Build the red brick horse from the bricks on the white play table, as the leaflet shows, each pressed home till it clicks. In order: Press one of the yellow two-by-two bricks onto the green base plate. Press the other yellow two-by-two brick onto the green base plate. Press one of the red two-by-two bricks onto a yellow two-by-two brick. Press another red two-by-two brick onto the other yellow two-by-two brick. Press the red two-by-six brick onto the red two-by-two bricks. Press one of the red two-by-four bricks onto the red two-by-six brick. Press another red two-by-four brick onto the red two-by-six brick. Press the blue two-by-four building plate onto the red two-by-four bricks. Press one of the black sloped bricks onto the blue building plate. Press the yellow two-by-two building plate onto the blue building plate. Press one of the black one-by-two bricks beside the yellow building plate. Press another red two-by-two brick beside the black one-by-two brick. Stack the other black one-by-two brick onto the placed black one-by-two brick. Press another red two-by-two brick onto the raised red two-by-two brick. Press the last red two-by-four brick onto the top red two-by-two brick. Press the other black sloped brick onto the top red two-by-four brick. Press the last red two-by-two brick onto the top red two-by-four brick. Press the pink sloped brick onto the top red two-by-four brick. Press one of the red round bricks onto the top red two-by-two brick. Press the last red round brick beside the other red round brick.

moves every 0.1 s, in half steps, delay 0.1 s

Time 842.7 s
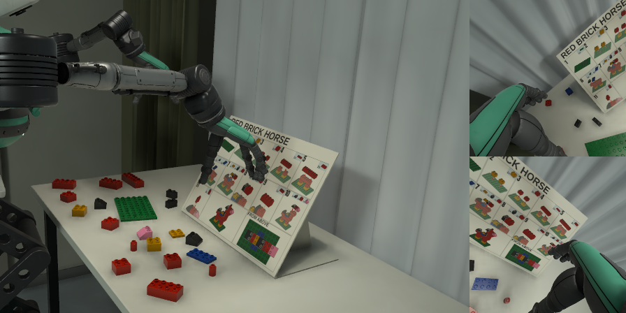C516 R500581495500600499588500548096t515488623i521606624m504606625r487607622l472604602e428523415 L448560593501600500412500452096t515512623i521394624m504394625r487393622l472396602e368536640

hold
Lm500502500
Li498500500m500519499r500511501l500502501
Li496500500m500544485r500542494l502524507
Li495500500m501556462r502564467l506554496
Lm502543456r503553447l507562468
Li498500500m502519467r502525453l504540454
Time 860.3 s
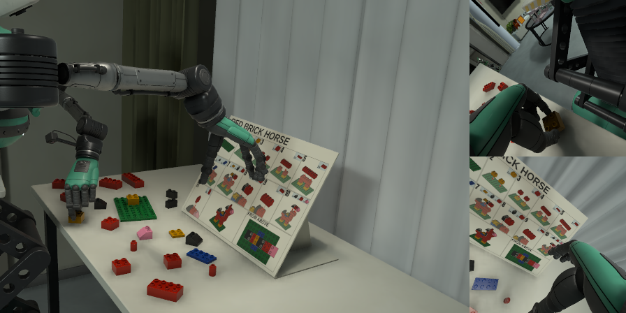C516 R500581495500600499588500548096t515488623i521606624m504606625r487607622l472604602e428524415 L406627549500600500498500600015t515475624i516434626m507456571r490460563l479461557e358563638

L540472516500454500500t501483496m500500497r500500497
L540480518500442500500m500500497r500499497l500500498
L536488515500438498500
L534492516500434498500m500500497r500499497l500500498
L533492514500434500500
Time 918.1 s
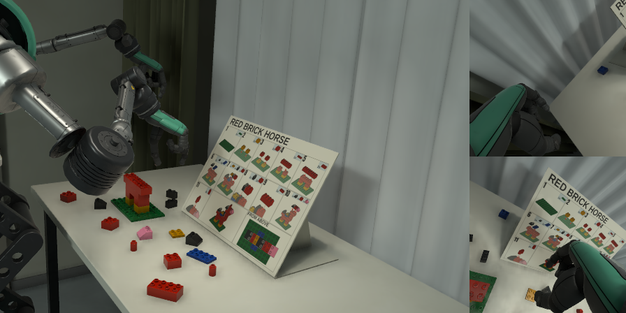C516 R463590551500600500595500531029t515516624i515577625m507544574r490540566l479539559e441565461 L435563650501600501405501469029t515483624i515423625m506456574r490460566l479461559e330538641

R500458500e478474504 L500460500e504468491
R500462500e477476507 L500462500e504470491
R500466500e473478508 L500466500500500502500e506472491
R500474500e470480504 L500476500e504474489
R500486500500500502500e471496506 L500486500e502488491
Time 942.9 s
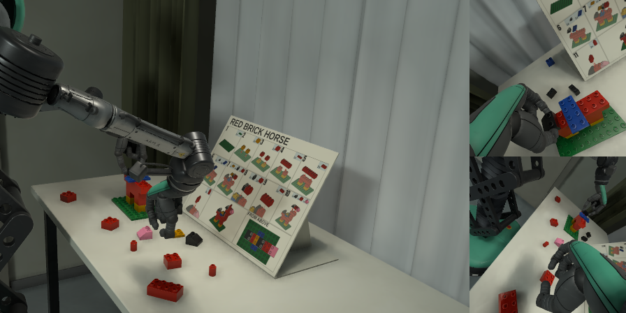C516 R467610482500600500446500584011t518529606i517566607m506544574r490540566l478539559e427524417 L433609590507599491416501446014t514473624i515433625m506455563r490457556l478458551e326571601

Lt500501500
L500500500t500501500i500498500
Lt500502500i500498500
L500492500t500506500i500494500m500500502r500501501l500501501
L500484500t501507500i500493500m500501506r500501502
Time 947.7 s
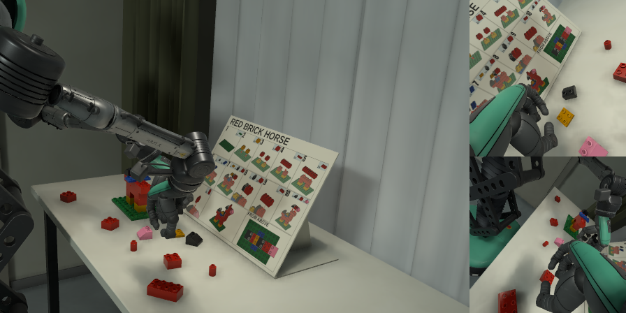C516 R467610482499600500446500584011t518529606i517566607m506544574r490540566l478539559e427524417 L467620541500600500400500500005t517467607i518439608m506457574r490459566l478461559e366568581

L513520483500504498500e523486502
L508518488e516490497
L505516493e512492500
L502510498e509494504
L500506500
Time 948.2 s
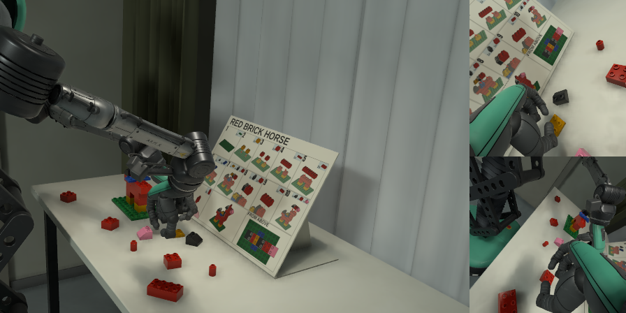C516 R467610482499600500446500584011t518529606i517566607m506544574r490540566l478539559e427524417 L470626538500600501400500502005t517467607i518439608m506457574r490459566l478461559e372564580

hold
hold
hold
L501514506e506494507
L503528514e513488512
L502532512e512490508
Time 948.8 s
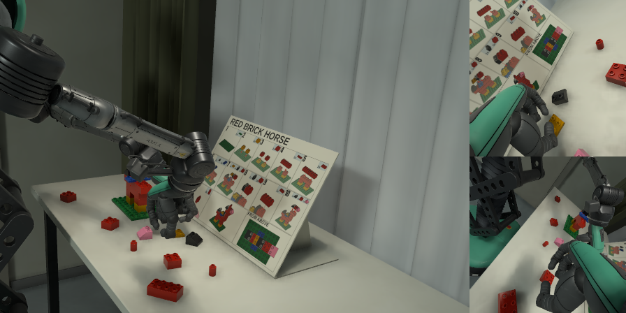C516 R467610482499600500446500584011t518529606i517566607m506544574r490540566l478539559e427524417 L470628539500600500400500502005t517467607i518439608m506457574r490459566l478461559e373562582

L501526504e508494500
L498520500e508494498
L500514500e506494501
Le504496501
hold
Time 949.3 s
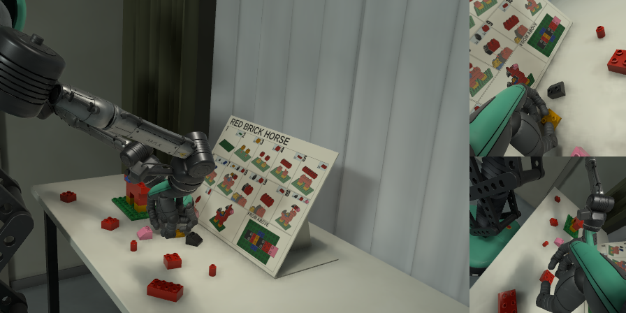C516 R467610482499600500446500584011t518529606i517566607m506544574r490540566l478539559e427524417 L470634540500600500400500502004t517467606i518439607m506457574r490459566l478461559e375561582

L498502500
hold
hold
Li499499501
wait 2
L498502502
L490502512
L483504526i499499501
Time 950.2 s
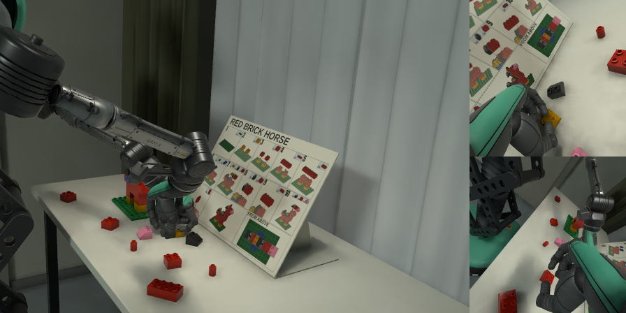C516 R467610482499600500446500584011t518529606i517566607m506544574r490540566l478539559e427524417 L470634540501600500400501502004t517467606i518439608m506457574r490459566l478461559e375561582

L480504531
L482502530
L487502519
hold
hold
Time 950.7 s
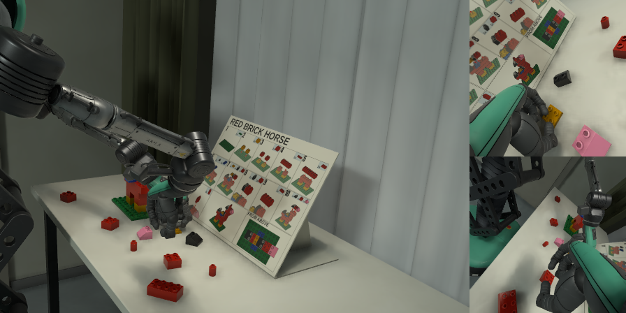C516 R467610482499600500446500584011t518529606i517566607m506544574r490540566l478539559e427524417 L466634546501600500400501502005t517467606i518439608m506457574r490459566l478461559e371563589

hold
L498498500
L498492500
L500484500
L500476500t500503500i500497500
L500474500t500505500i499496499
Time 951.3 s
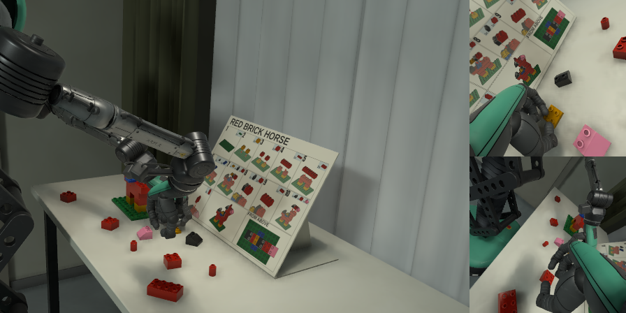C516 R467610482499600500446500584011t518529606i517566607m506544574r490540566l478539559e427524417 L466632546500600500400500502005t517467606i518438608m506457574r490459566l478461559e370562590

L500476500t500502500i500498499
L500474500500502500500t500506501i500494499
L500472502500508500500t499510500i499490500
L502474500500524500500t499510500i499489500
L500480500500542502500t499508500i499493500
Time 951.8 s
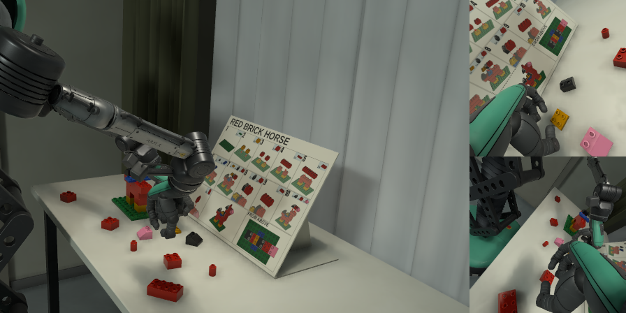C516 R467610482499600500446500584011t518529606i517566607m506544574r490540566l478539559e427524417 L466625546501600500400501505016t517475607i517431607m506457574r490459566l478461559e370561592

L498488500498554502500
L498496498498560500500
L500506500498562500500
L500512498498562502500
L500512500498562500500
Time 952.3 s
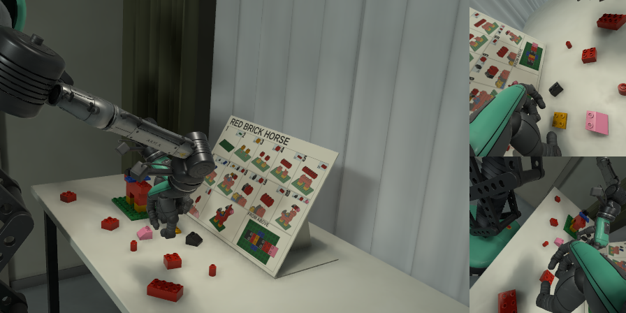C516 R467610482499600500446500584011t518529606i517566607m506544574r490540566l478539559e427524417 L466623546500600500414500551027t516482607i516424607m506457574r490459566l478461559e375555599

L500512500500560500500
L500512500500554500500
L500512498498544500500
L500514500498530500500
L500514500500518500500
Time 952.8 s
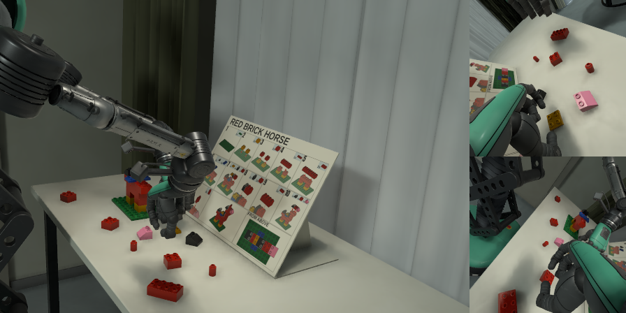C516 R467610482499600500446500584011t518529606i517566607m506544574r490540566l478539559e427524417 L466627545499600500450500586027t516482607i516424607m506457574r490459566l478461559e382551593

L500510500
hold
hold
hold
L505500495t500498499i500501500
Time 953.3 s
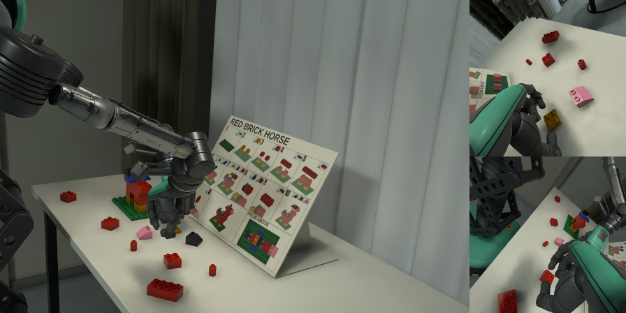C516 R467610482499600500446500584011t518529606i517566607m506544574r490540566l478539559e427524417 L466629545499600500457500590027t516482607i516424607m506457574r490459566l478461559e384551589

L508504490500496498500t500496499i500503499m500500499r500500499l501500499e511492492
L509512492t500499500i500501500m499500500r500501500l501500500e510492488
L504522499t500497499i500503499m500500499r500500499l500500499e511496482
L500528500t500499500i500501500m500500501r500500501l500500501e510498478
L500526500i500502500m501500500r499500500l500500501e509496476
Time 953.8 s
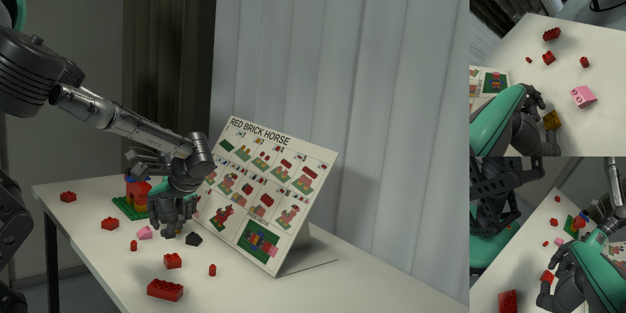C516 R467611482499600500446500584011t518529606i517566607m506544574r490540566l478539559e427524417 L467632544500600500455500589023t516479606i517427607m506457574r490460565l479461559e386549586

L500518500t500497500i500504500m500500498r500500498l500500498e506498480
L500508500t500501500i500501500m500499500r500501500l501500500
Li500499500m500500501r500500501
L500500500l500500501
Lt500498501i500502501
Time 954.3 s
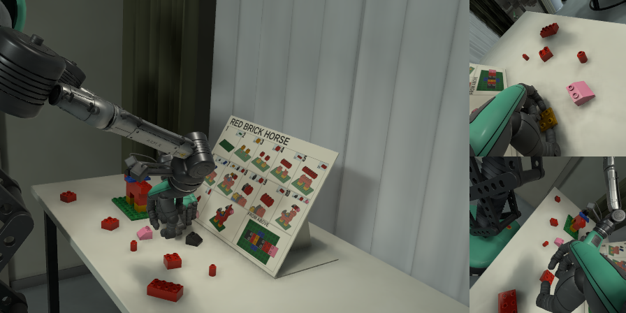C516 R467610482499600500446500584011t518529606i517566607m506544574r490540566l478539559e427524417 L467636544500600500455500589022t516479606i517428607m506456574r490460566l479461559e387549582

Lt501495501i501504501
L500500500t501495500i500505500
Li501505500
Lt500501500i500503500
Lt500500499i500502499m500500499r500500499
Lt500497499i501504498m500500497r500500497l501500498
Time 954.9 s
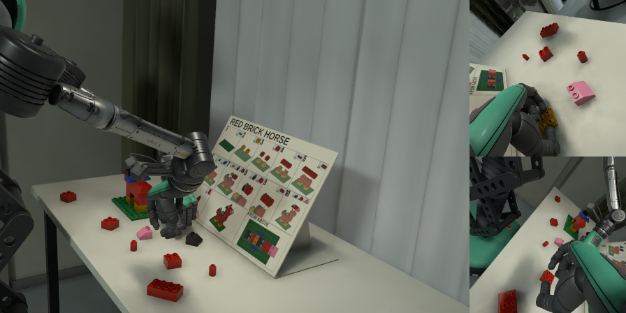C516 R467610482499600500446500584011t518529606i517566607m506544574r490540566l478539559e427524417 L467636544500600500455500589017t517476607i517433608m506457574r490460566l478461559e387549582

Lt500494497i501505497
Lt500494498m500500497r500500497l501499497
Lt501493498i501507498m500500497r500500497
Li501508498m500500497l501500498
Lm500500497r500500497l500500498
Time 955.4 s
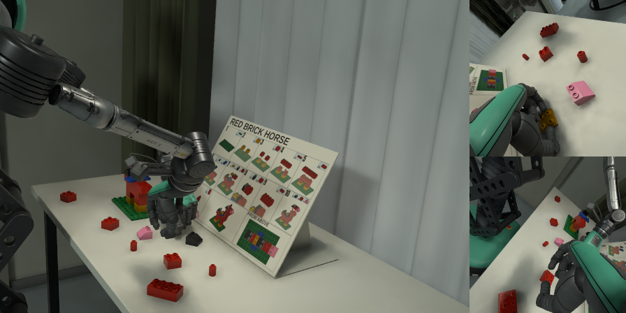C516 R467610482499600500446500584011t518529606i517566607m506544574r490540566l478539559e427524417 L467636544500600500455500589015t517475607i517433608m507456569r490460562l479460556e387549582

Lm500500497l500500498
hold
L500494500t500493497m500500497r500499497l500499498
L498486500
L498474500m500500497l500499498
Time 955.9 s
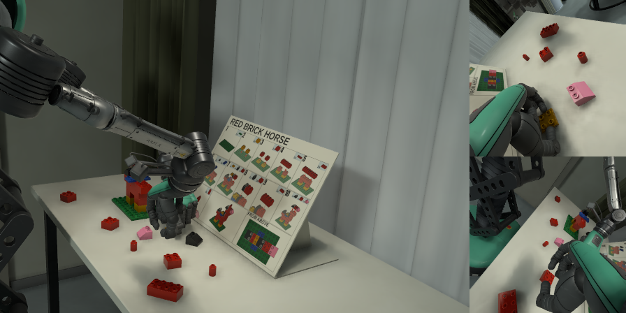C516 R467611482499600500446500584011t518529606i517566607m506544574r490540566l478539559e427524417 L467635544500600500455500589015t517475607i517433608m507456566r490460559l478459553e387549582

L495464503500498500500
L483452506500486502500m500499498r500499499l500499498
L467444509498472502500
L458446515496456503500
L454456515495446505500r500499499
